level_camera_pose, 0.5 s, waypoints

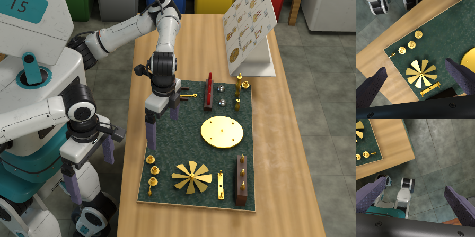R -187 940 696, 0 100 0, -47 0 -88, 128. L -21 1049 959, 0 100 0, 46 0 89, 128. Base. Camera 2137, 2 72 69, 100 -2 0
R453735424500600500453500412128 L495762490500600500546500589128 B500500500

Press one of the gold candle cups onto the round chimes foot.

L494765489501600498526501596088
